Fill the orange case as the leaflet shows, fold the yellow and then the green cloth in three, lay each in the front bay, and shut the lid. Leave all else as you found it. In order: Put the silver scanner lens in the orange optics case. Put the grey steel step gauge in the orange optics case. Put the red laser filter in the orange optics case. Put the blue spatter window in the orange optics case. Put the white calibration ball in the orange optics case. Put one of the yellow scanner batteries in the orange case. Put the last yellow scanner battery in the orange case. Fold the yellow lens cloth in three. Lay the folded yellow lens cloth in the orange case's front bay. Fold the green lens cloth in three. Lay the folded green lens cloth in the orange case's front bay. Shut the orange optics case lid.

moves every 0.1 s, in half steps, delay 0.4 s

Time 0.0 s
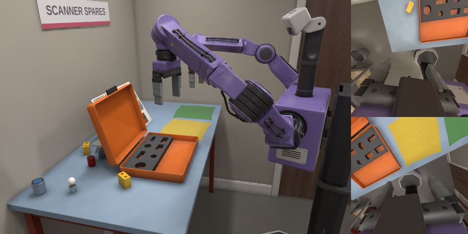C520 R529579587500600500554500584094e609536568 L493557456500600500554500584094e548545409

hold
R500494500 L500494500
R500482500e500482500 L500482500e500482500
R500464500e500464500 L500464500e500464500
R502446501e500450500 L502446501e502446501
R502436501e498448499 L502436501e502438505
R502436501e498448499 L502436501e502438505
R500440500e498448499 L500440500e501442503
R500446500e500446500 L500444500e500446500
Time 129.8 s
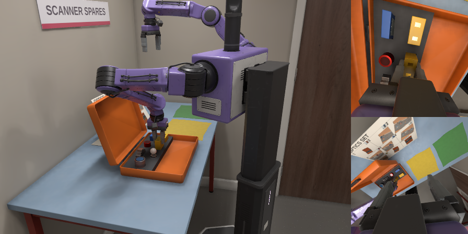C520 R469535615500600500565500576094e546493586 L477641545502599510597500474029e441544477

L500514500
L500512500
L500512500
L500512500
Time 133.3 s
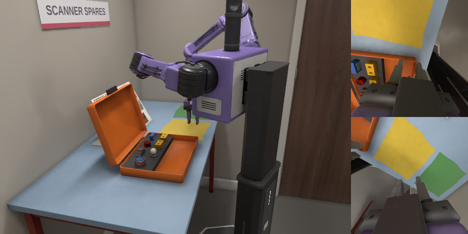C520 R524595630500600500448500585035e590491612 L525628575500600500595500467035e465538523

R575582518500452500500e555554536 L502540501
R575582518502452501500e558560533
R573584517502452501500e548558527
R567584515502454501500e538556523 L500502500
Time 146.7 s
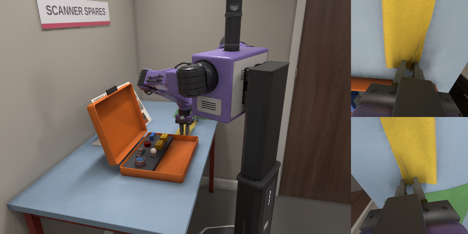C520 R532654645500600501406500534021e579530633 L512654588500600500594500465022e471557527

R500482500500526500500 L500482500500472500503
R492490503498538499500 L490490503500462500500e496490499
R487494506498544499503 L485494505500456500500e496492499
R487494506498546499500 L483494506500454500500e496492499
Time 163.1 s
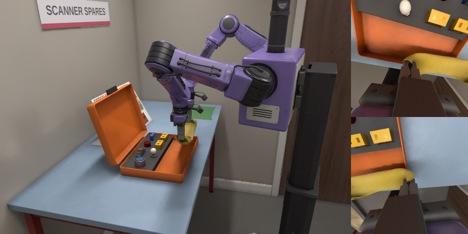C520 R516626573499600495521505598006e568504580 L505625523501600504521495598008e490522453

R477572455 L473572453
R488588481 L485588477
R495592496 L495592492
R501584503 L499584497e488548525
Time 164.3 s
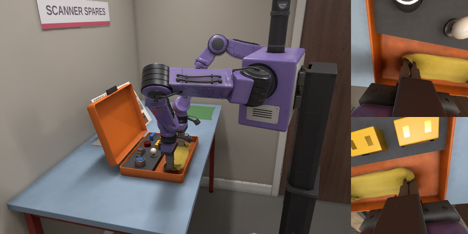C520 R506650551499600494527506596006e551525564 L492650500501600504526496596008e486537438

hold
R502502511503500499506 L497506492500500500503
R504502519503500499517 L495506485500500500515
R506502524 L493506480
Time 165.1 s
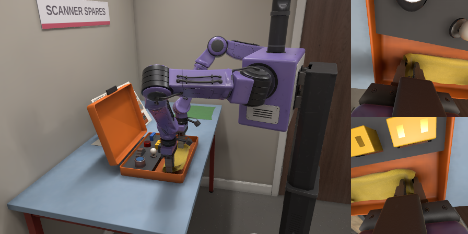C520 R506652553499600495527505596023e551527565 L491652498502600504526496596024e486538437

R506458519 L494458481e508478462
R504438512 L496438488e510468457
R502424505 L500424494e513462460
R506406507 L506406502e515452465
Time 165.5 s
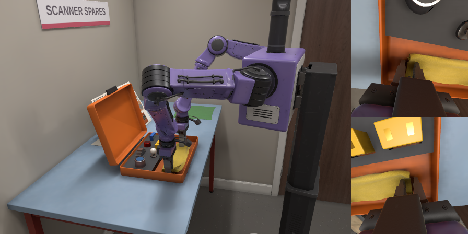C520 R507652557499600495527505596023e552526567 L490652495501600504526496596024e486537434

R511400511500502500503 L515398512500502500503e517450472
R524418526501514498500 L534416530497516501500
R538446540501528498504 L555448547497530501503
R553476557503538497500e532462517 L575478563495542502500
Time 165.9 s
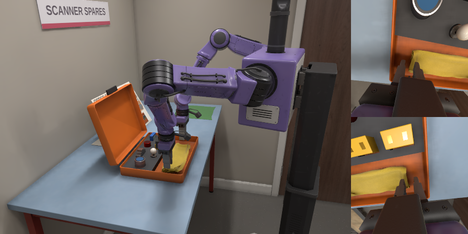C520 R508642559499600495527505596023e555519569 L489642493501600504526495596024e488533427

R561496570503544497503 L585496575495546502504
R566506574503548497500 L592506580495548502500e494500611
R569508578505548498500 L594508580496548500500e500506613
R570508576505548498500 L595508581497550501500e506512614
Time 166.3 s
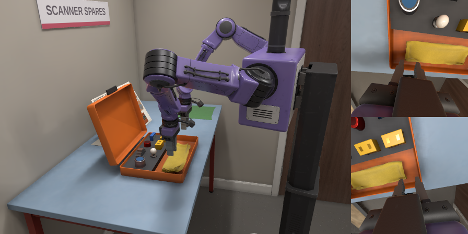C520 R511630562499600496533504594030e561507570 L494630496501600504533496594030e490525427

R570508576503548497500 L595508581500550500500e513516612
R570508576503550499500 L595510581500550500500e517522607
R570510576501550498500 L595510581501548498500e526524606
R570510576501550498500 L595510581501548498500e530526601
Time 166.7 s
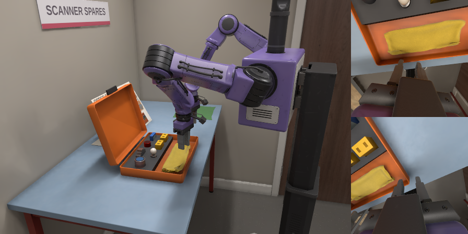C520 R521630574499600498556502583033e565503574 L508629509500600500556500583034e488524444

R568510575500548500500 L594508580503548499500e536528597
R562508567500542500500 L583506570502542501500e533528581
R552506554500536500500 L567504555502534501500
R534504534 L540504535
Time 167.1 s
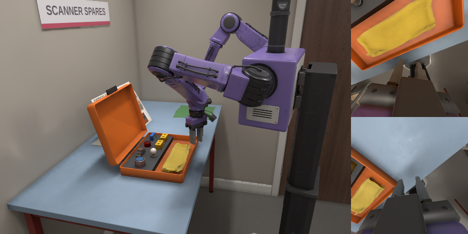C520 R533631588500600500579500562033e569501578 L525631524500600499579500561034e491527463

R517502517501512498500 L520502516501510498500
L507502505501504498500
L500500500
hold
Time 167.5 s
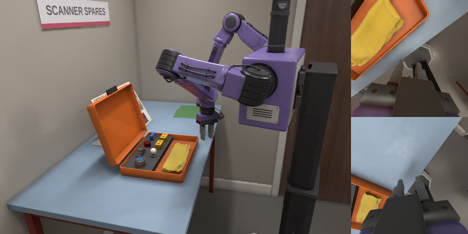C520 R543632599500600499591501541033e574501584 L537632536499600500591501541034e496531477

hold
B500500497
B500500490
B500500478
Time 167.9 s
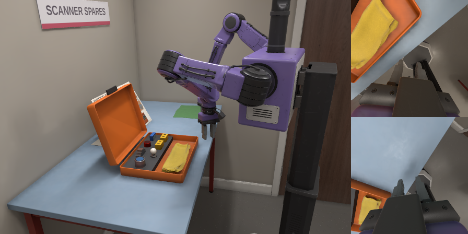C520 R544633600500600500592500538033e574501585 L539633537500600500592500538034e497532480

B500500466
R504500501 L503500503 B500500456
B500500447
B500500439
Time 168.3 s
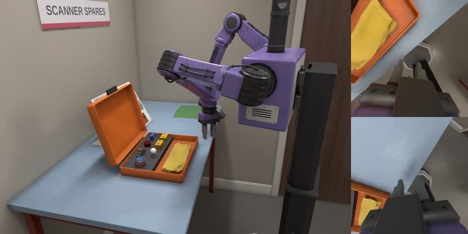C520 R546633601501600500593500537033e575501586 L540633538500600500593500537034e497532481

B500500432
B500500427
R502500501 B500500423
B500500421
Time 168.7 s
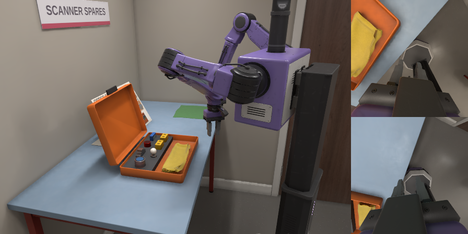C520 R563633608501600500597500523033e588501588 L548633547500600500597500523034e497532494

B500500421
B500500423
B500500427
B500500432
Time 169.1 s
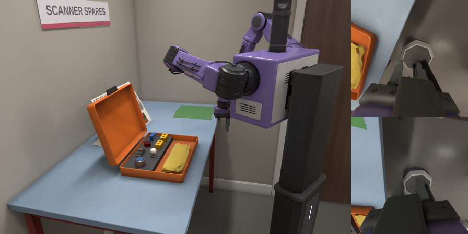C520 R591633615500600500600500501033e610501590 L563633558500600500600500501034e502532517

B500500438
B500500446
R498498499 B500500456
B500500466
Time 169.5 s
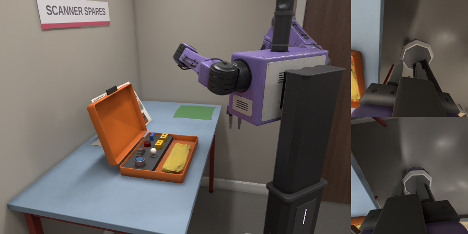C520 R621633614500600499598500478033e634501585 L580633565500600500598500479034e511532540

B500500476
R496500500 B500500488
R496500500 L496500499 B503500497
B510500501
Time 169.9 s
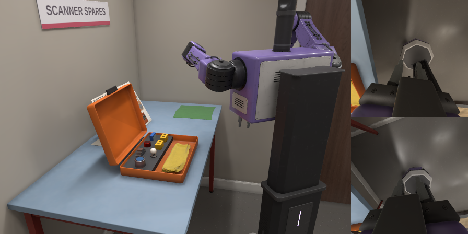C520 R640633610500600500593500464033e650501579 L592633568500600500593500464034e522532555

B521500501
R498502506500500500500 B531500501
L499502508 B541500501
R500504506 B549500501
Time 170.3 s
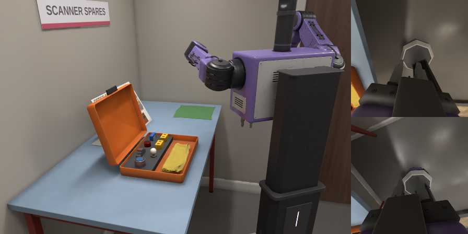C520 R644632609500600500592500461033e654501577 L595632569500600500592500461034e525532559

B556500500
B561500500
B565500500
B568500501
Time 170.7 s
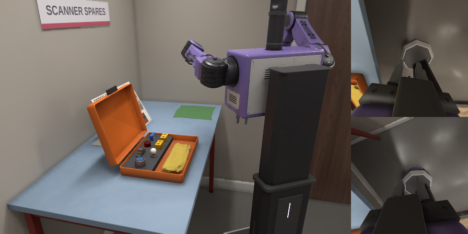C520 R640632624500600500592500461033e651501589 L591632583500600500592500461034e521532571

B568500501
B567500501
B564500500
B560500500
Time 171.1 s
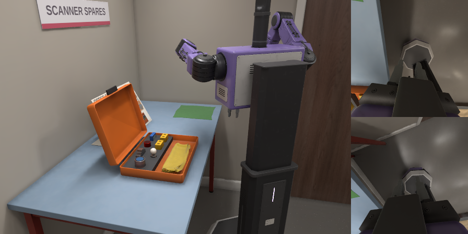C520 R633633650500600500592500461033e644501614 L584632609500600500592500461034e515532596

B553500500
B546500500
B537500500
B528500500
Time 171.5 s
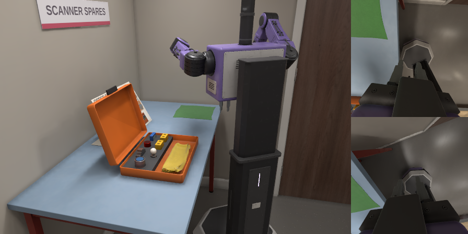C520 R625633678500600500592500461033e637501643 L576633637500600500592500461034e507532624

B517500500
B507500501
B501500508
B500500520
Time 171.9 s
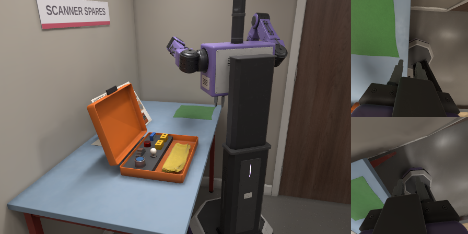C520 R621633695500600499592500461033e632501662 L572633654500600499592500461034e502532643

R498498499 B500500535
R495500502 B500500549
L495502502 B499500560
B500500567
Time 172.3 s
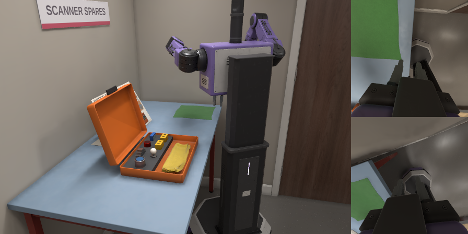C520 R618633699500600500593500463033e630501667 L570632658500600500593500463034e501532647

R497498497 B500500572
B500500574
B500500572
B500500566
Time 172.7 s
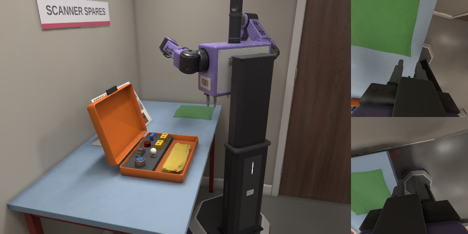C520 R602633703500600500597500475033e617501673 L559633656500600500597500475034e492532635

B500500559
B500500549
B500500536
R504500501 B500500521
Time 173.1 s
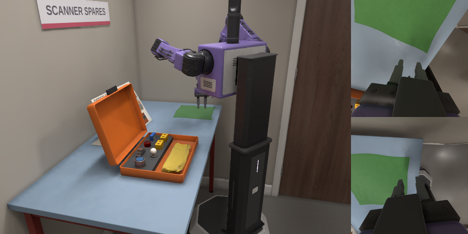C520 R570633704500600500600500499033e595501678 L541633648500600500600500499034e481532615

hold
R506500502 L503500503
hold
hold
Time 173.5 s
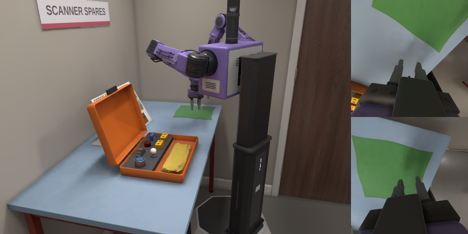C520 R554633702500600500599500511033e579501679 L532633642500600500599500511034e476532599

hold
hold
R523496513500512500500 L524496511500510500500
R548490527500522500500 L553490524500520500500
